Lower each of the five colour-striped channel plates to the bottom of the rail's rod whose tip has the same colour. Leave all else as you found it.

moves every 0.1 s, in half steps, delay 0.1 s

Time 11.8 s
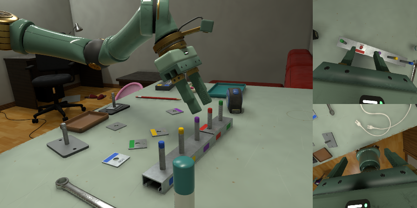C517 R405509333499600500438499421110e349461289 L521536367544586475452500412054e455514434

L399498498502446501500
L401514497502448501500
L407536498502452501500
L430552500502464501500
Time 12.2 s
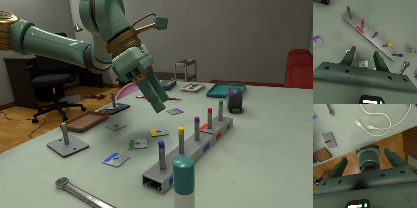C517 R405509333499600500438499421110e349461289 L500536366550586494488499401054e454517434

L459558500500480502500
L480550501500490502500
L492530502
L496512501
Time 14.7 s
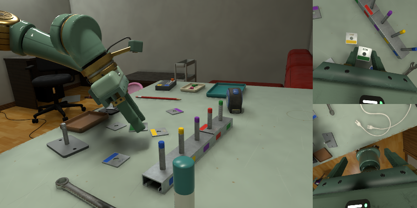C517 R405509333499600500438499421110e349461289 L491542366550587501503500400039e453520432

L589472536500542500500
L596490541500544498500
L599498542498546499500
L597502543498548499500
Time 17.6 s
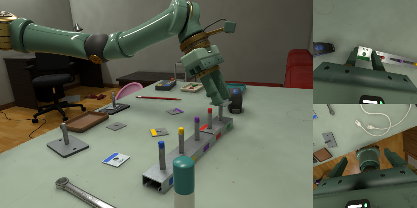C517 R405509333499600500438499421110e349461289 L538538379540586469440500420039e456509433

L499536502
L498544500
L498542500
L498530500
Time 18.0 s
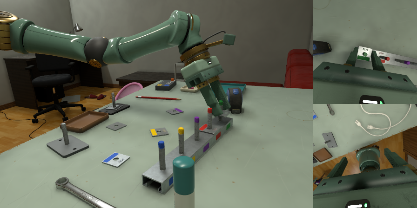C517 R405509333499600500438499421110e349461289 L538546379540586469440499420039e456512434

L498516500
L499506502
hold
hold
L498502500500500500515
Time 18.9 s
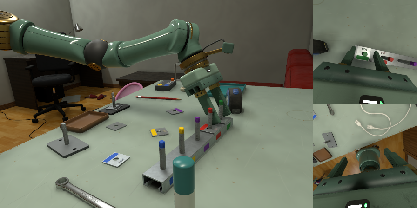C517 R405509333499600500438499421110e349461289 L538549379540586469440500420054e455514434

L500468502
L493444512500490500500
L480428529500472500500
L468438549500456500500
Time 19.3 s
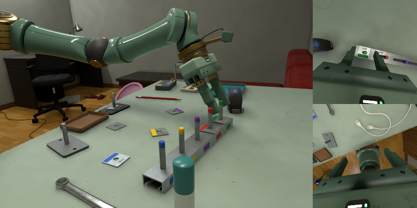C517 R405509333499600500438499421110e349461289 L537541381542586472445500417054e456513435

L460464563502446500500
L457486568502442501500
L455494568500440502500
L451498569500438502500
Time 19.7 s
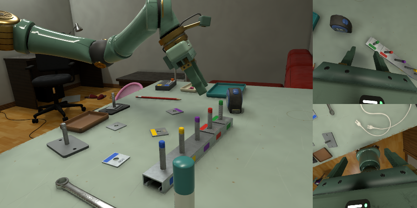C517 R405509333499600500438499421110e349461289 L528534394550586491482500402054e455515447

L451502569500438502500
L453514569502440501500
L453534569502440501500
L460548557502450501500
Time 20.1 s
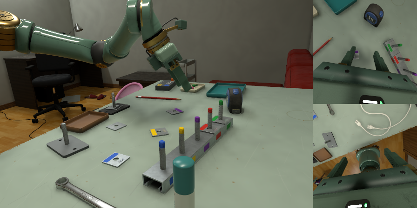C517 R405509333499600500438499421110e349461289 L517537409549586513527499404054e453516457

L475556535502470501500
L488550517500484502500
L494532508
L497514503
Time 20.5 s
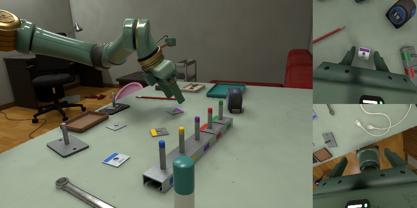C517 R405509333499600500438499421110e349461289 L513548416545587523546500411054e451519462

L498504500
hold
L500500500
hold
hold
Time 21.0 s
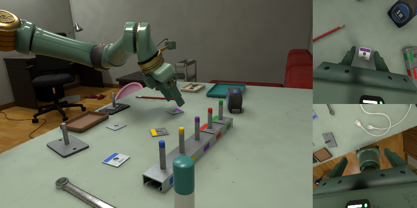C517 R405509333499600500438499421110e349461289 L513549416544587523546500411054e451520462

L500516500
L501532498
L501530498
L500520500
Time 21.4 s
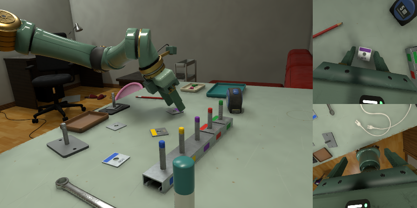C517 R405509333499600500438499421110e349461289 L513554415544587523546500411054e450521462

hold
L498502500
hold
hold
L498502500500500500460
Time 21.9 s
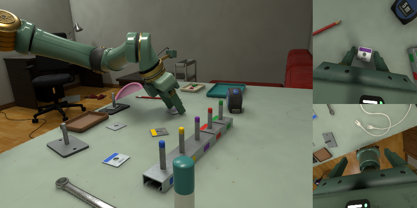C517 R405509333499600500438499421110e349461289 L513555415545587523546500411054e450522462

L498502500500500500460
L500502500502500500460
hold
L500490502500500502500
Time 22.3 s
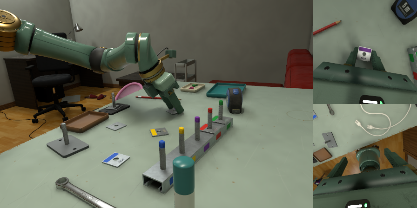C517 R405509333499600500438499421110e349461289 L513555415545586524547500412039e450522462

L500466502
L501436494500504500500
L500414482500512500500
L500418457500526500500
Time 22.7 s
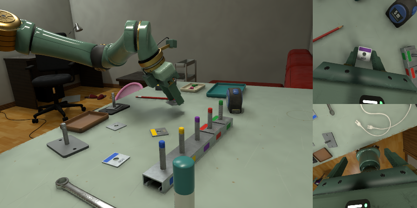C517 R405509334499600500438499421110e349461289 L513546414545587522544500410039e451519461

L501440428500542500500
L502468407500554500500
L501488401498558500500
L499498400498558499500
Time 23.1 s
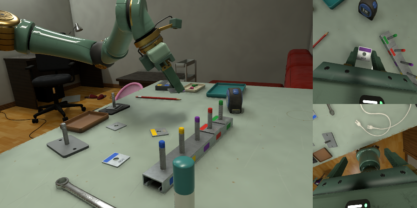C517 R405509333499600500438499421110e349461289 L514535398549587507512501401039e454516453

L501500399498560499500
L501502399498560499500
L499502400498560499500
L497502410498554499500
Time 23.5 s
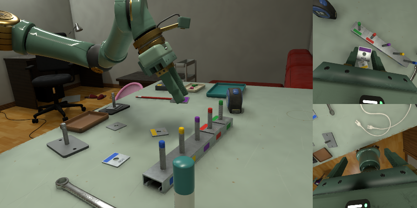C517 R405509333499600500438499421110e349461289 L514535375547587485468501405039e454518442

L497500427498544499500
L498502447498532499500
L499500469498520500500
L499500488
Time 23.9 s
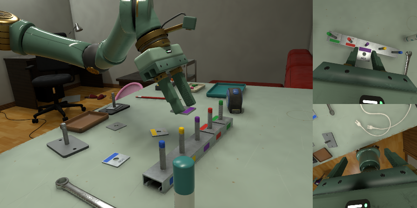C517 R405509333499600500438499421110e349461289 L514536361541587471441501419039e454517432

L499500496
hold
hold
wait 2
L511498493
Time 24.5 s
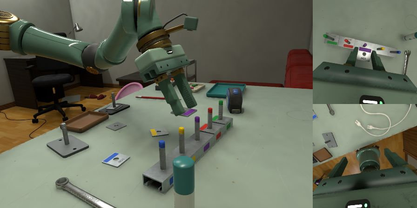C517 R405509333499600500438499421110e349461289 L514536360540587470440500420039e454517431

L521500485
L524500480500502498500
L521500485
L514498490
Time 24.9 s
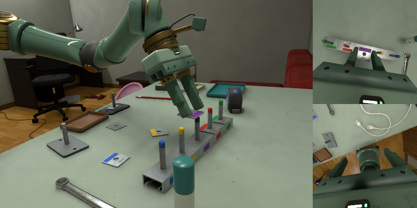C517 R405509333499600500438499421110e349461289 L518536357539587470439500421039e454515427

hold
L502500500
L500504500
L498508500
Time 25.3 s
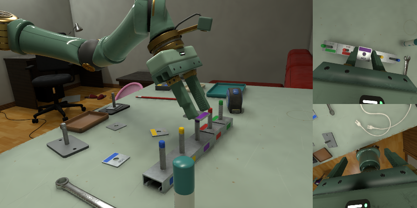C517 R405509333499600500438499421110e349461289 L520536356540586470439500421039e454513425

L498508500
hold
L498500500
hold
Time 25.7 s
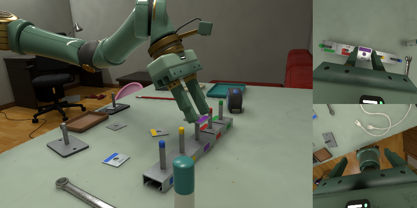C517 R405509333499600500438499421110e349461289 L520538356540586470439500421039e454514425

hold
L499518502
L499536502
L498544500
L499542502
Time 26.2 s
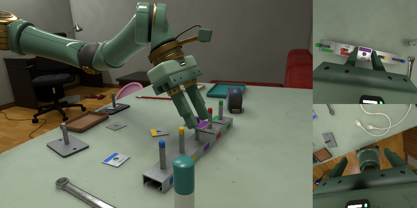C517 R405509333499600500438499421110e349461289 L520542356540586470439500421039e453516425

L499530502
L498518500
L498506500
hold
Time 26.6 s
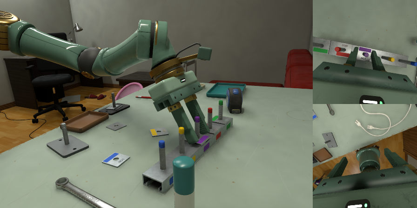C517 R405509333499600500438499421110e349461289 L520549356540586469439500421039e452519426

hold
L498500500500500502515
hold
hold
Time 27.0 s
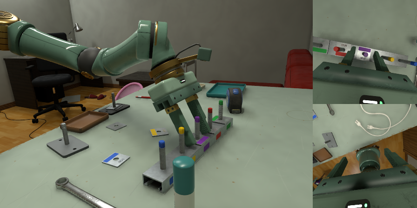C517 R405509333499600500438499421110e349461289 L520549355540587470439500421054e452519426

hold
L500490502
L500470502500498500500
L494446510500490500500
L481430523500476500500
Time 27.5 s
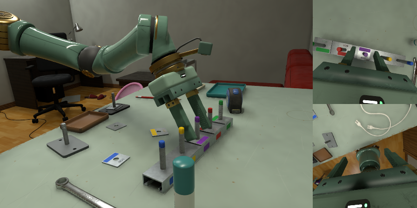C517 R405509333499600500438499421110e349461289 L520545356540587470440500420054e453518426

L470436540500460500500
L461460552500450500500
L456484558502444500500
L455498560502442500500
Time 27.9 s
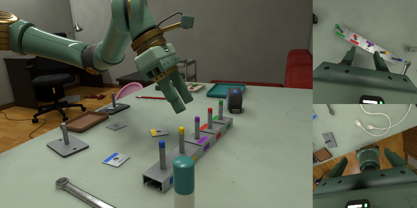C517 R405509333499600500438499421110e349461289 L513534365548586483468500405054e454517431

L454516558502442500500
L454538558502442501500
L464550546500454502500
L478556528500472502500
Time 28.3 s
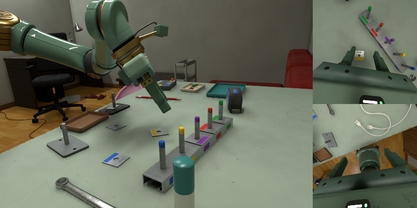C517 R405509333499600500438499421110e349461289 L503540377551586504510499400054e453521437

L489548513502488501500
L495528505
L498512500
hold
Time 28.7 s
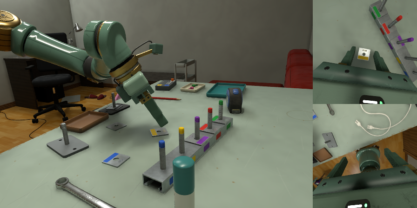C517 R405509333499600500438499421110e349461289 L501548380550586509518500402054e451525439

hold
hold
L498518500
L498534499
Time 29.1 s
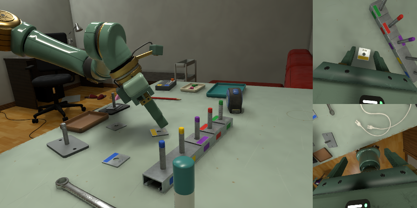C517 R405509333499600500438499421110e349461289 L502549380549586509518500402054e451526439

L498532499
L498518500
L498508500
hold
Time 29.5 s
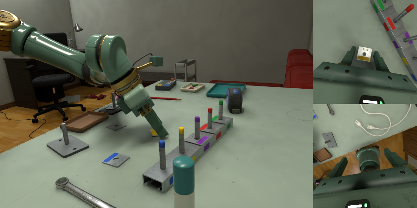C517 R405509333499600500438499421110e349461289 L501555379550586509518500402054e450528440

hold
L499504502500500500460
L499504502500500500460
L500502502500500502460
L502502500500500502490
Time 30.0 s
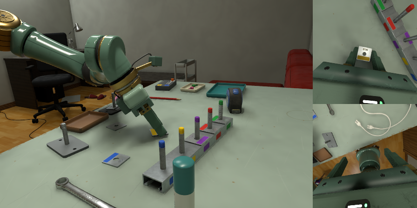C517 R405509334499600500438499421110e349461289 L501555380550586509518499402039e450528440

L500500500500500500490
L500482500500500500490
L500458500
L500428492500506500500
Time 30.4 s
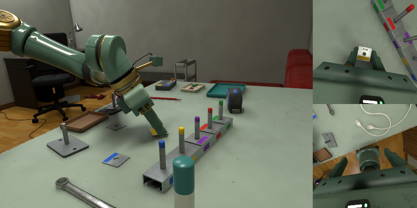C517 R405509333499600500438499421110e349461289 L501554380549587509518500402039e450528440

L502416481500516500500
L507428459500532500500
L510450438500548500500e501486463
L509472428500554500500
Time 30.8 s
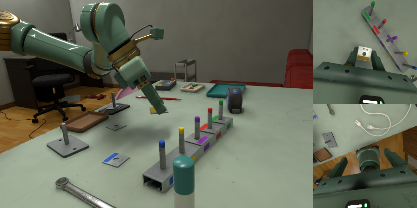C517 R405509334499600500438499421110e349461289 L502538375550587502505500400039e453521436

L507490426498556499500
L508498428498556499500
L508500430498554499500
L507502443498544499500
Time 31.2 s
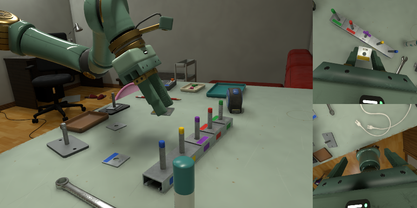C517 R405509333499600500438499421110e349461289 L504535359546587483464500407039e452520428

L504502458498534499500
L502500473498522499500
L499498486498512499500
L499498496500504500500
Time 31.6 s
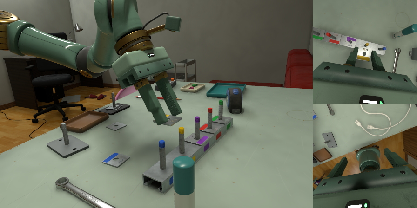C517 R405509333499600500438499421110e349461289 L506535349540587471441500419039e452518423

hold
L500500500500500500500
hold
hold
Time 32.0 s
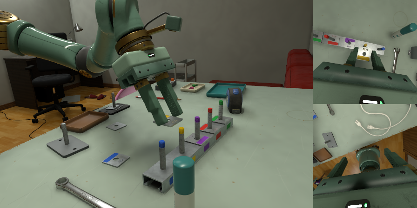C517 R405509333499600500438499421110e349461289 L506536348540587470439500420039e452518423

hold
L509498494
L519500485
L522500480
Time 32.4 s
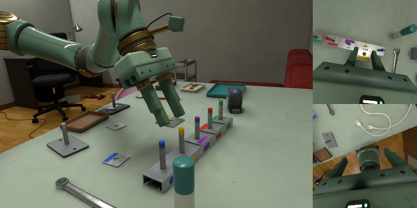C517 R405509334499600500438499421110e349461289 L507536347540587470439500420039e452517422

L521500483
L514500490
L505500497
L500500500
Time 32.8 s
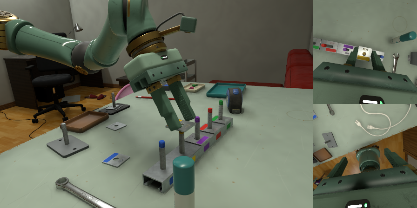C517 R405509333499600500438499421110e349461289 L511536344540587470440500420039e451514417

L498502500
L498508500
L500510500
hold
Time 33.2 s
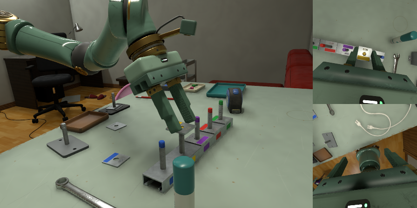C517 R405509333499600500438499421110e349461289 L511538344540587470440500420039e451515417

L498500500
hold
hold
L498518500
L498536500
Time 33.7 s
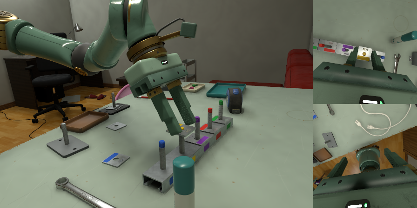C517 R405509333499600500438499421110e349461289 L511538344540587470440500420039e451515417

L499542502
L499540502
L498530500
L500518500
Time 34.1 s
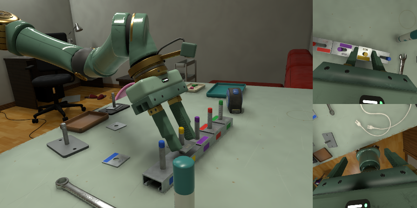C517 R405509333499600500438499421110e349461289 L511547344540587470440500420039e450519419

hold
L499500502
hold
hold
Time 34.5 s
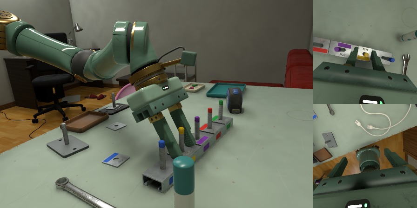C517 R405509333499600500438499421110e349461289 L511549344540586470439500420039e450520419

L500500500500500500515
hold
hold
hold
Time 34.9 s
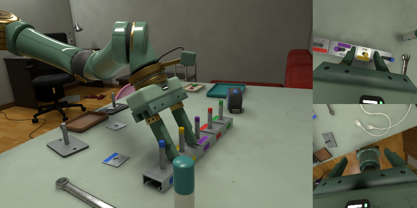C517 R405509333499600500438499421110e349461289 L511549344540586470439500421054e450520419

L500496502
L500478502
L494452501
L470434503500496500500
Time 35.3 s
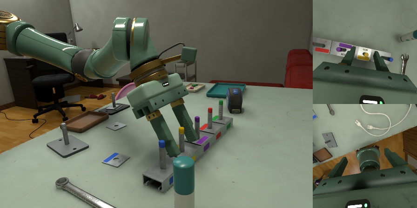C517 R406509333499600500438499421110e349461289 L511546344540586470439500420054e450520419

L444430507500492500500
L419450513500490500500
L401480517500488502500
L397516518500488502500
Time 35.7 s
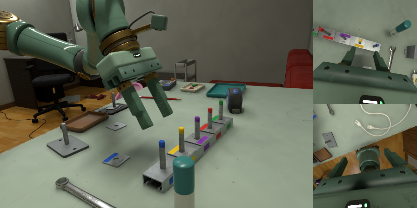C517 R405509333499600500438499421110e349461289 L497535346542586472444500417054e451519422

L407540514500490502500
L436556509502494501500
L466560506502496501500
L484546504
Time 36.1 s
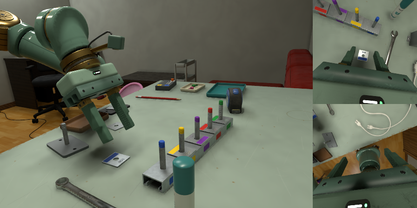C517 R405509333499600500438499421110e349461289 L481544349544586475450500414054e449527427

L494524501
L498508500
hold
L498500500
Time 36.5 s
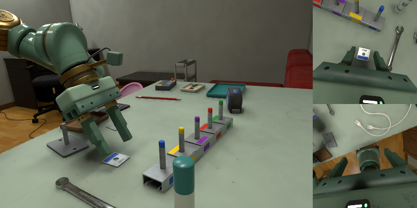C517 R405509333499600500438499421110e349461289 L480549349544587475450500413054e447530428

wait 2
L498516500500502500500
L499532502500504500500
L499532502500504500500
L499520502
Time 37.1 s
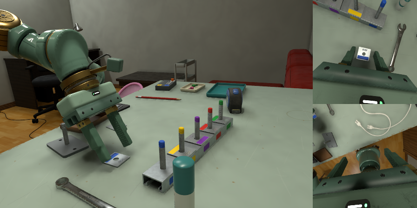C517 R405509333499600500438499421110e349461289 L480553349543587475449500414054e447532429

L499510502e494512501
hold
L500502500
hold
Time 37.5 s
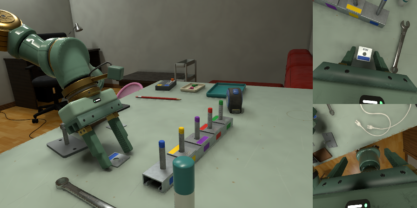C517 R405509333499600500438499421110e349461289 L480555349543586474448500414054e446534430

L500502500500500500460
L500502500500500500460
L500502500500500500460
L500502500500500500490
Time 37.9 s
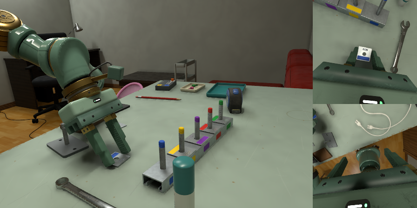C517 R405509334499600500438499421110e349461289 L480555349543586474448500414039e446534430

L500498500500500500490
L500480500500500500490
L500454500
L507426494500502500500
L519414485500504502500
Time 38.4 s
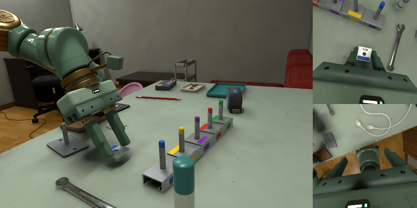C517 R405509333499600500438499421110e349461289 L480549349543586474448500415039e447532429

L543428465500508502500
L563456452500512500500
L561480453498512499500
L547494464497508497500
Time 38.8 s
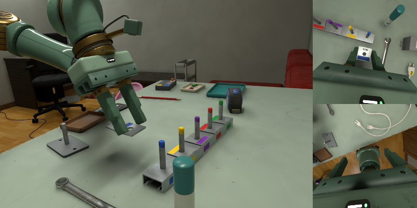C517 R405509333499600500438499421110e349461289 L490536341540587472442500418039e450521420

L530498478497506497500
L514500488
L505500495
hold
